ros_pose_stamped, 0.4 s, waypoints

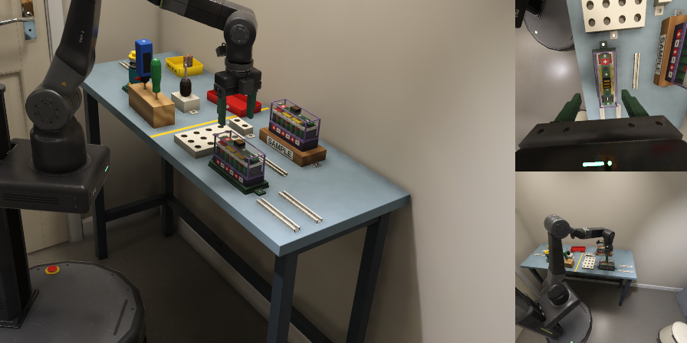R 548 -71 178, 0 0 -100, 77 63 0, 75. Base. Camera 628 -1509 849, -1 87 -50, 100 5 7
pose: {position: {x: 0.5478, y: -0.0714, z: 0.1783}, orientation: {x: -0.429, y: -0.903, z: 0.000, w: 0.000}}
gripper: {position: 0.0750}
base: {forward: 0.0000, left: 0.0000, turn_left: 0.000}

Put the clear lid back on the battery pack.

finished: true
